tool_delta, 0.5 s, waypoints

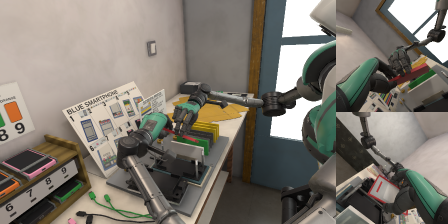R 20 344 618, -45 76 -47, -26 -62 -74, 59, tips 15 9 125, 24 83 125, 7 84 125, -9 40 59, -21 41 53. L -32 321 610, 23 65 73, -34 75 -57, 1, tips 14 -39 124, 24 -54 126, 6 -56 125, -10 -43 56, -22 -42 51. Base. Camera 494, -3 38 92, 100 9 0

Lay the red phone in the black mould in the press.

R500500500500500500485t503545487i498475496m499476494r499502497l500501497 L500500500500500500514t501510500i500490500m500490500r500501504l500501503 B500500500
